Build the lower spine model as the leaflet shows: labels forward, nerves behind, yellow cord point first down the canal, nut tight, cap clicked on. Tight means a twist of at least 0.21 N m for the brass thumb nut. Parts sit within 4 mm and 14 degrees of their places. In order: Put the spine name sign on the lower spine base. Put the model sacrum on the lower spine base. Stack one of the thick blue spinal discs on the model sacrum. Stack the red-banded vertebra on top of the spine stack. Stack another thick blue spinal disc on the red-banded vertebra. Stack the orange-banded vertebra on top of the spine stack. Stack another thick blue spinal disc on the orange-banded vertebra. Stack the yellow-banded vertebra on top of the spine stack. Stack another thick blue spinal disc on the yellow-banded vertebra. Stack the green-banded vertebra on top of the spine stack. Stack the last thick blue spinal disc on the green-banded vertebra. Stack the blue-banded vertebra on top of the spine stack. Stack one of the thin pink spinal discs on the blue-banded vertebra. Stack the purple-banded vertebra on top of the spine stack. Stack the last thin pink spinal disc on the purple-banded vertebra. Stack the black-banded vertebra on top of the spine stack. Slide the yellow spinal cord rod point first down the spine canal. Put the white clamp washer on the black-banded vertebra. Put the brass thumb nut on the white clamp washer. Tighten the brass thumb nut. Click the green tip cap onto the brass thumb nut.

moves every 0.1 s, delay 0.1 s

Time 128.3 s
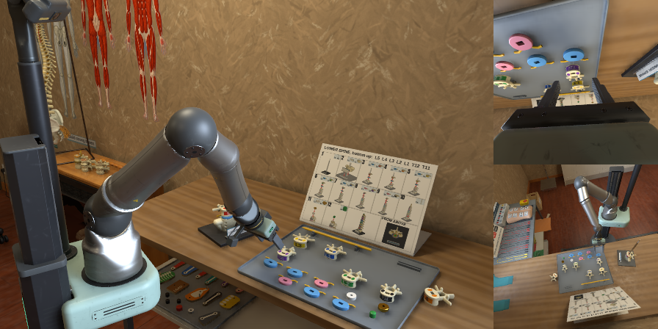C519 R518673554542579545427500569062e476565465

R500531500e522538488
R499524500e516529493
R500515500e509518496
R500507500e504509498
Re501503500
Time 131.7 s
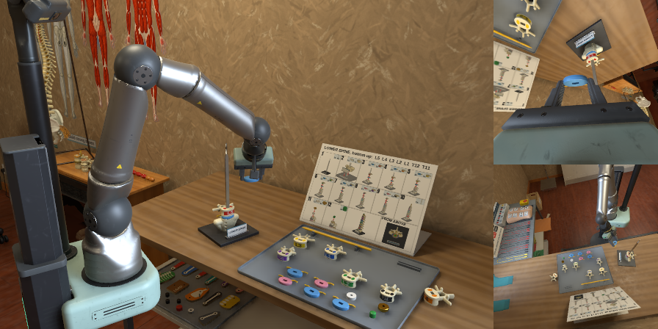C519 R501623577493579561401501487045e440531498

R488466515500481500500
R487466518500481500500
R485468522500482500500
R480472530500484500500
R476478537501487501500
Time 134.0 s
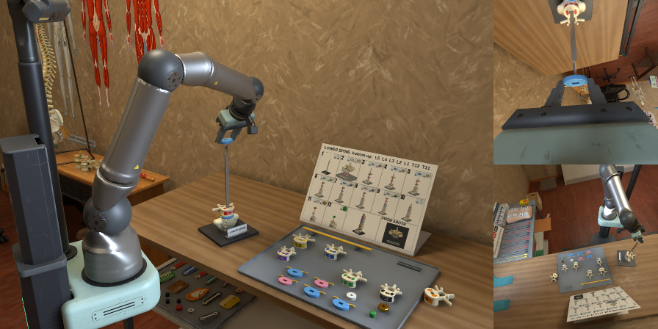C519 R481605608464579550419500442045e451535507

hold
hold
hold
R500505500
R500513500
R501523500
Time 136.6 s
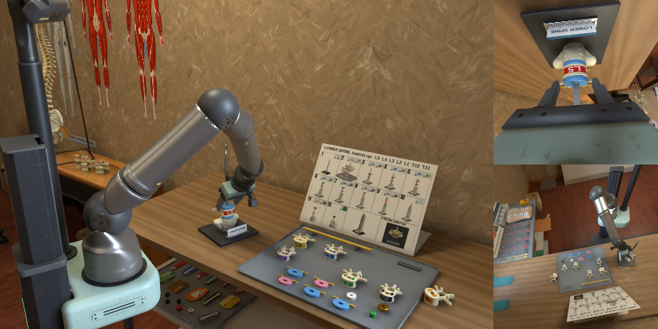C519 R481663608464579550419500442063e482557513

hold
hold
R504499495
R509497488
R516494478
R521492471500501500500
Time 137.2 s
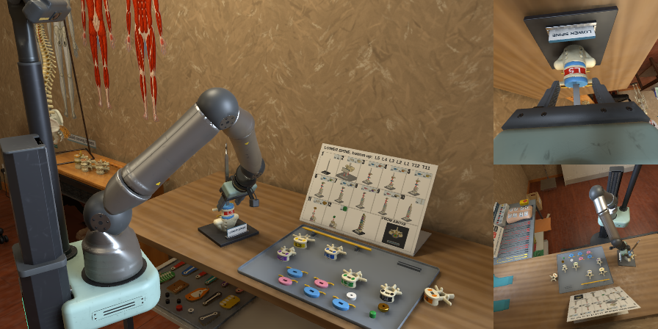C519 R484662604464579550419500442063e481557508

R528493468500505500500
R534496469500509500500
R538499471500513500500
R540501474500516500500
R541501476500518500500
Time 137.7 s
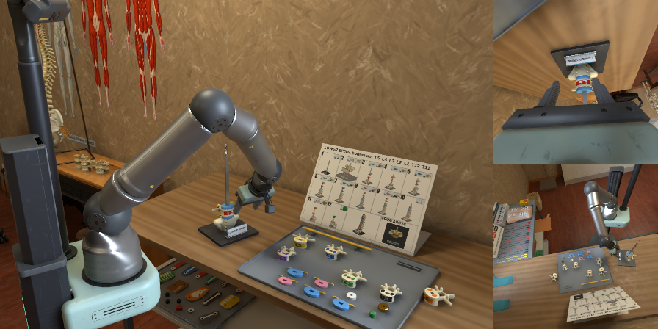C519 R499659589471579554412500453063e479555498

R541502477500519500500
R541502476500519500500
R541501476500518500500
R542501476500518500500
R541502475500518500500
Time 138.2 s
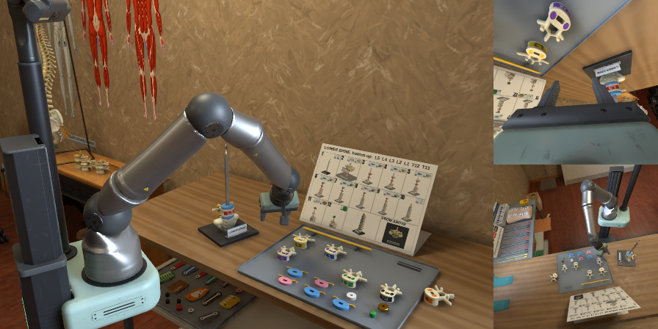C519 R522660575491579561401500486063e478556489

R541502475500519500500
R541501475500519500500
R541502475500518499500
R541502475500518499500
R541501474500519500500
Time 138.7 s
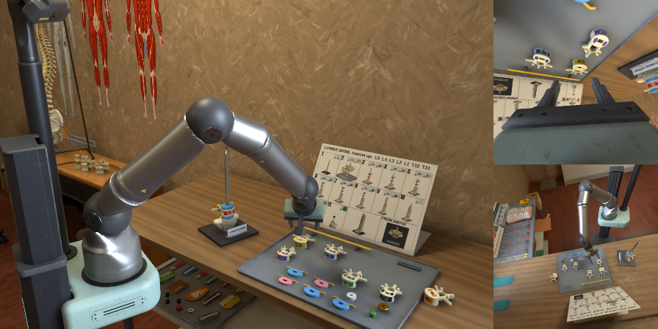C519 R545661561513579560402500521063e479558486

R540501474500518500500
R540502474500518500500
R541502474500519499500
R540501474499519499500
R540501474499518500500
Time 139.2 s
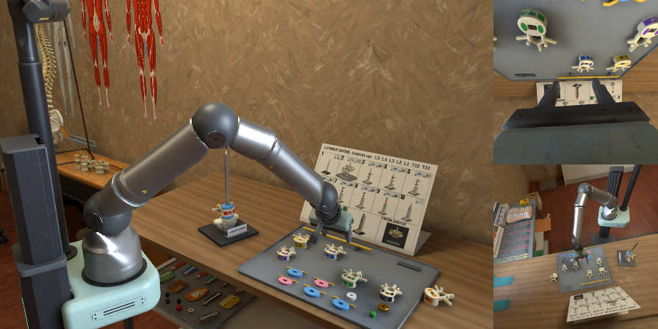C519 R570662545535579551418500557063e483561488

R540501474500518500500
R540502473500519500500
R540501473500519499500
R540501473500518499500
R540501472500518500500
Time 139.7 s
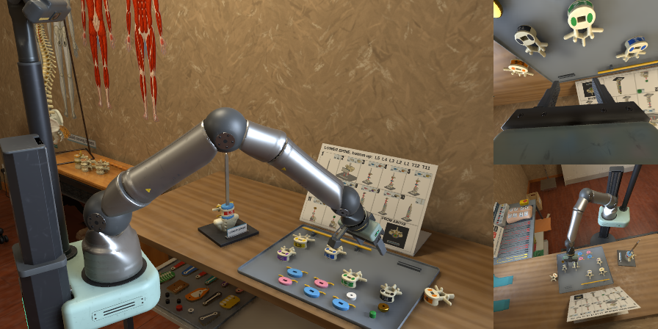C519 R590662532549579537440499580063e488566494

R539502473499519500500
R539502473499519500500
R539502473500518500500
R538502473500518499500
R535501475499517499500
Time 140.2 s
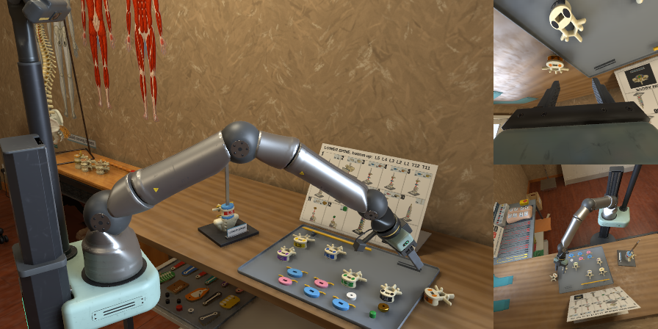C519 R614663515559579517474499597063e498581507

R525500482499512500500
R516501489500508500500
hold
R502501499
hold
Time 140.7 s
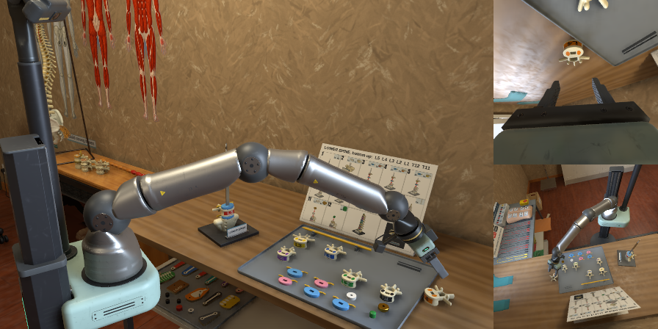C519 R624664508561579506490499600063e502590511

hold
hold
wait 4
R500506499
R500513499499501499500
R500523499
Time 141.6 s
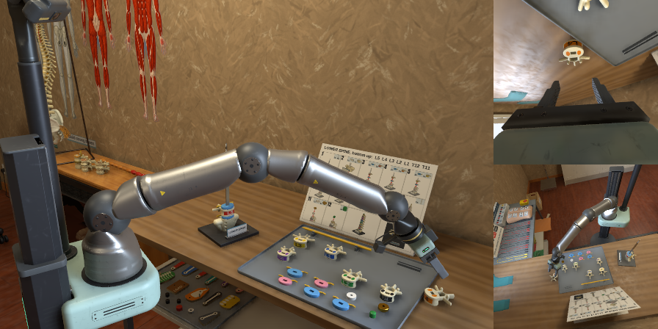C519 R624664508561579506490500600063e502591511

R500529500
R500532499
R500530500
R500523501
R500516500
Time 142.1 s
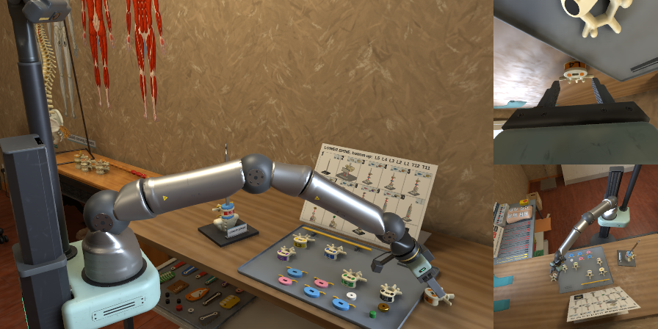C519 R624680508562579505491501600063e504598510

R500507500
hold
hold
hold
R499500500500501500478
hold
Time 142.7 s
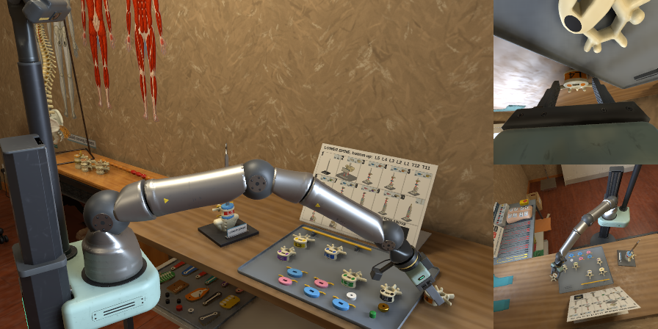C519 R624684508562578505491501600063e505601510

R500500501
hold
hold
R500500499500499500493
hold
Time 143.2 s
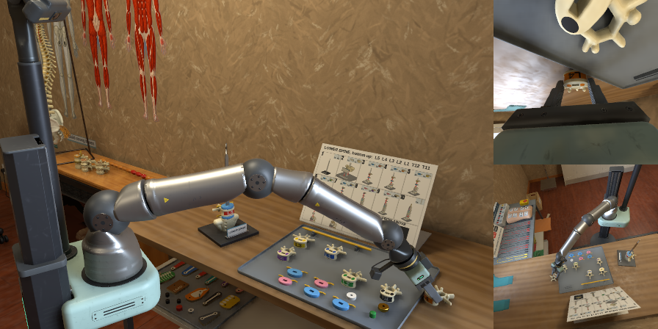C519 R624684508562578504492501600046e505601511

R500500500500500500504
hold
hold
hold
hold
R500494500
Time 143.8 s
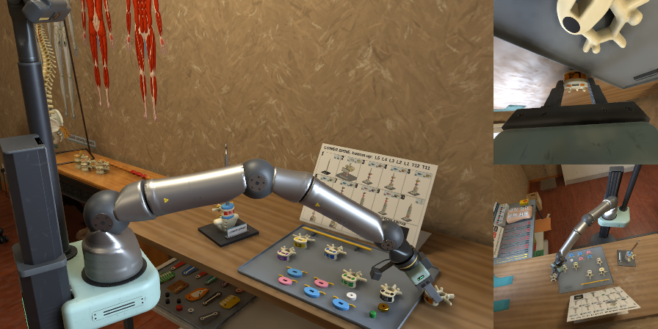C519 R624684508562578505492501600046e505601511

R500486500
R498474501500499501500
R495467504500497501500e493476504
R487464510500494501500
R478467517500489501500
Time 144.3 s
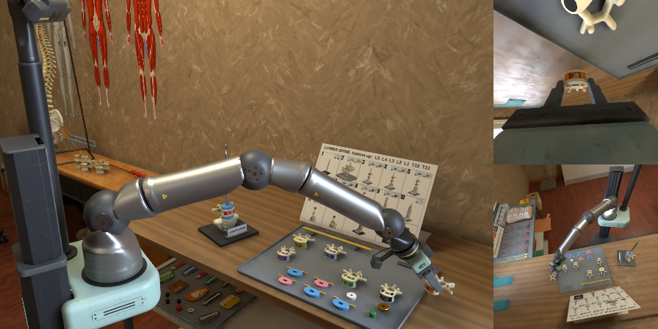C519 R623674509561579506489501599046e503593511

R471470522500485502500
R466476525500483503500
R464478528499482503500
R463478527499482503500
R463479527499482503500
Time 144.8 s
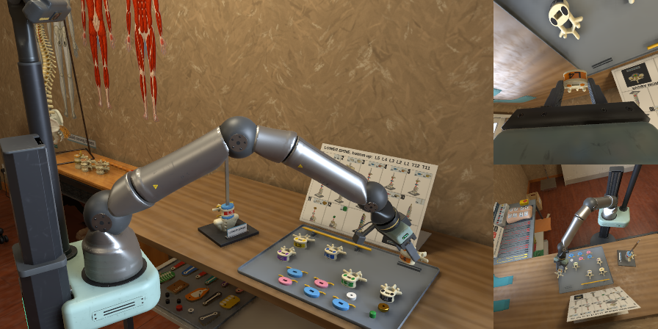C519 R607658521555581521463501593046e493571507

R464479527499482503500
R464478526499481502500
R463478526499481502500
R463479526499482502500
R463479527499482502500
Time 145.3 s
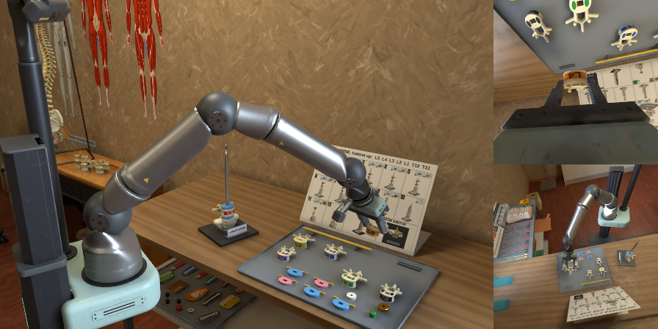C519 R586646535542583536434501575046e481557503

R463478526499482502500
R463478526499481502500
R463478526499481501500
R463478526500482501500
R463478526500482501500
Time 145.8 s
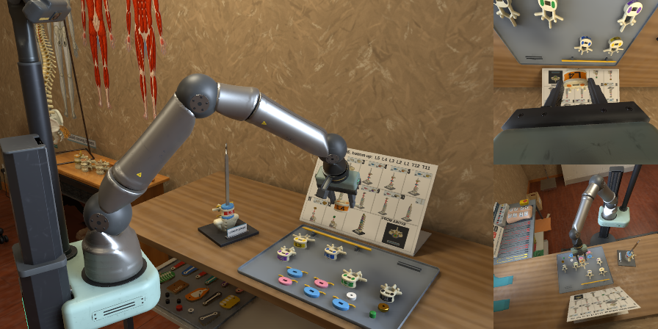C519 R566634550526585546412501548046e471547503

R463478526501482500500
R463477526501482500500
R463477525501481500500
R463478526502481500500
R463478525503482501500
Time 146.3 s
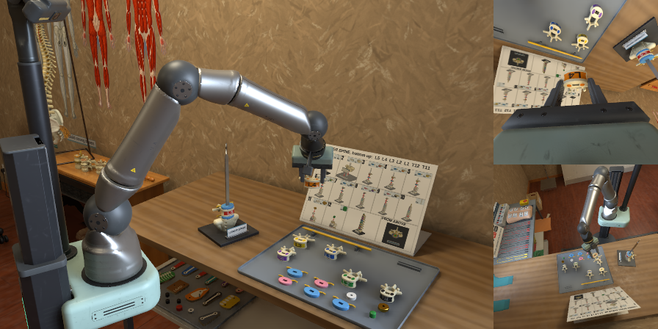C519 R543620566507584553401501511046e459539504

R463477525503482501500
R463477525502482500500
R463477525502482500500
R463478525503482501500
R464478524503482502500
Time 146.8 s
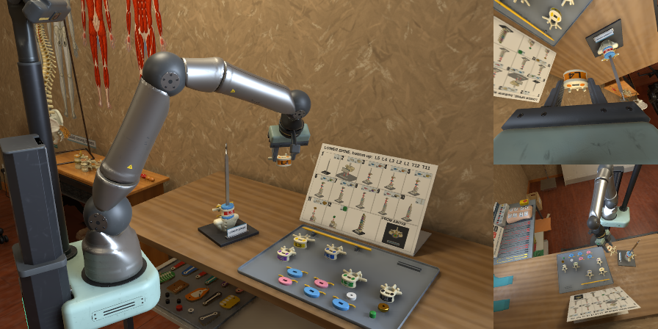C519 R524609578490582556402501480046e453536506

R463477524502482501500
R461479525502483501500
R458482527502485501500
R458487528502488501500
R457491529501491501500
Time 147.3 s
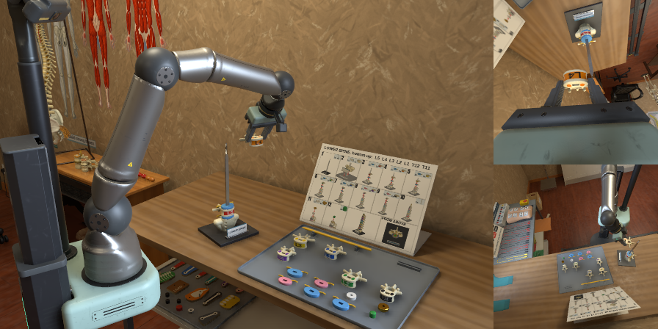C519 R503597592470580553413501450046e448534510

R460497528500495501500
R465501525
R474502518
R485501510501500500500
R493500504
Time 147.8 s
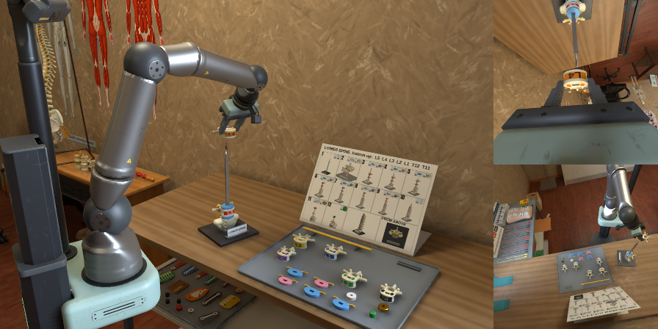C519 R483596606465579550418500443046e441531514

hold
R500500501
hold
hold
hold
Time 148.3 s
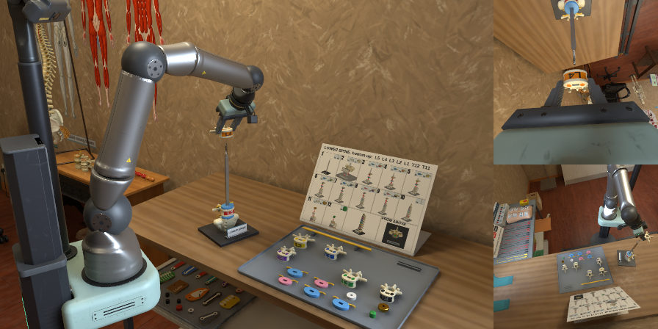C519 R481596607465579551418500443046e440531514

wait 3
R500505499
R500511499499499500500
R500513500
R500512500
R500509500
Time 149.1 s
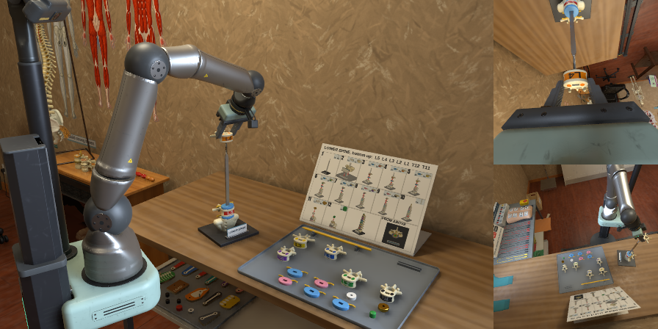C519 R481601607464579550419500442046e442532514

R500506500
R500503500
hold
hold
R500507500
R500515500
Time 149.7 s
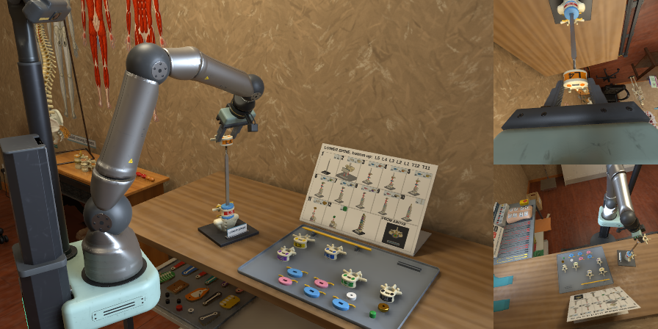C519 R481603607464579550419500442046e443532514

R500527500
R500537500
R500542500
R500544500
R500545500
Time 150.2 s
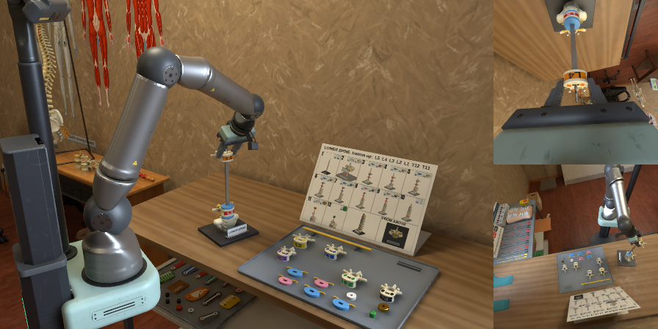C519 R481621607464579550419500442046e452536515

R500544500
R500544500
R500544500
R500542500
R500537500
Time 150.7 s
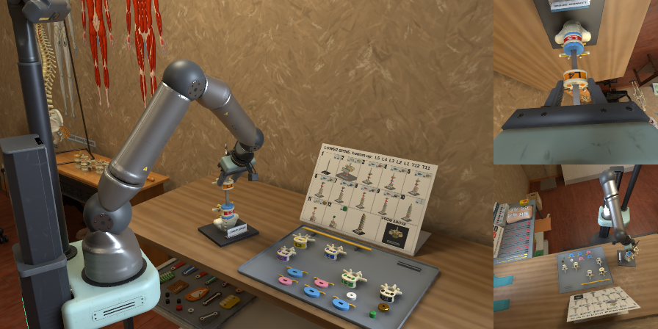C519 R481644607464579550419500442046e464543517

R500527500
R500517500
R500508499
R500503500
hold
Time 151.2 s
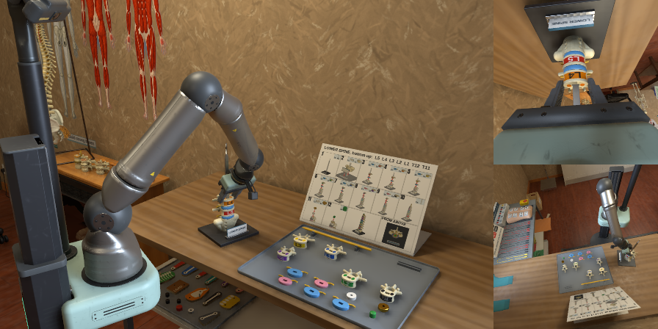C519 R481657607464579550419500442046e472549519

hold
hold
R500500500500500500518
hold
hold
hold
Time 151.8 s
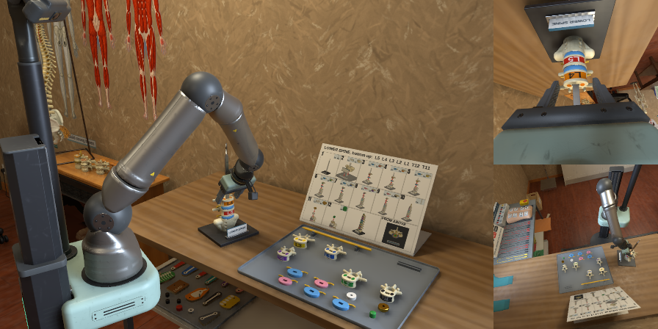C519 R481657607464579550419500442064e472549519

hold
hold
R504499494
R509497488
R515494478
R521493470500501500500
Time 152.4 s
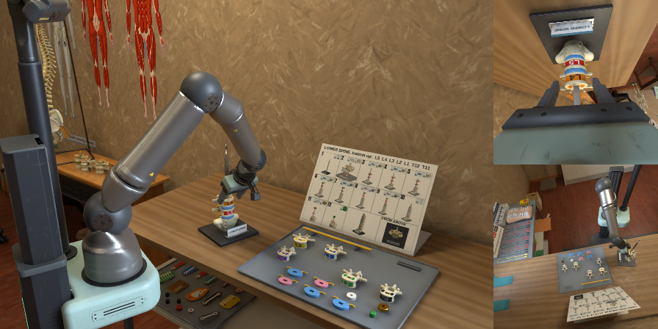C519 R485655602464579550419500442064e472548515

R525495466500506501500
R527499465500510500500
R526503467500514500500
R525506470500517500500
R525507471500518500500e495497485
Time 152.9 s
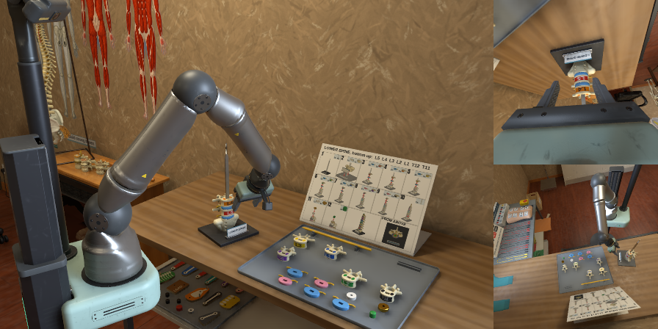C519 R498655585474579556410500457064e470546505

R525507471500519500500
R524507472500519500500
R524507471500518500500
R524507471500518500500
R524507471500518500500
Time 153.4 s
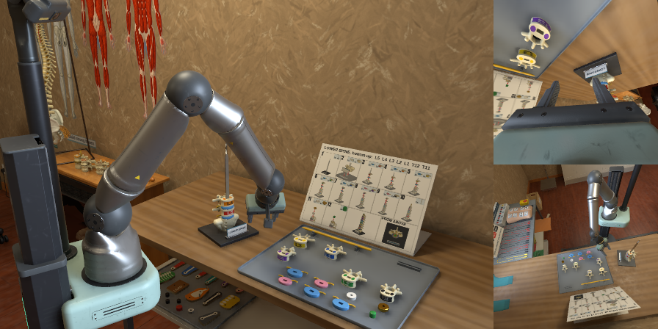C519 R511659569494579562400500491064e468545496

R524507470499518500500
R524508470499518500500
R524507470500519500500
R524507470500519500500
R524507470500518499500
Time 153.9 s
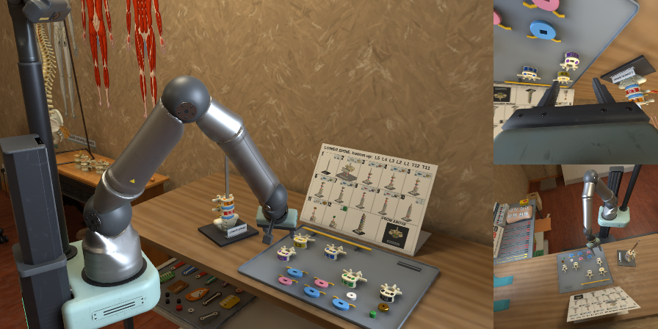C519 R525663552516579559404499527064e467547487

R523507471500517499500
R518505477500514500500
R512503485500509500500
R506502493500505500500
hold
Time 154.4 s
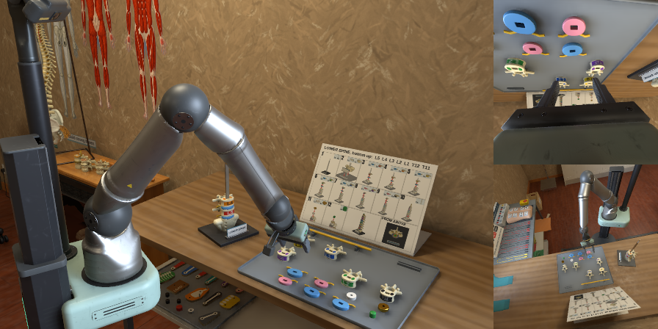C519 R534666540531579554413500550064e467550479

R500500500
hold
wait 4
R500505501
R500512501
R500522500
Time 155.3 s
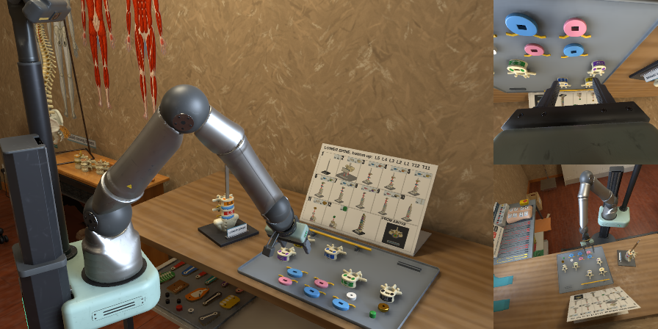C519 R534667540531579553414500550064e468550478

R500529500
R500532500
R500530499499500499500
R500523500
R500515500500500500500
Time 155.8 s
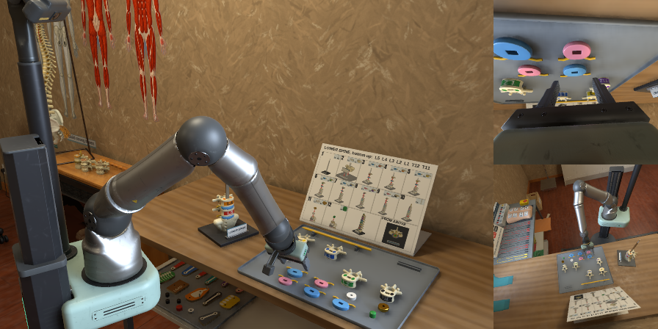C519 R535683540531579553414501550064e478568465

R499508500
hold
R500500500
hold
R500500500500500500476
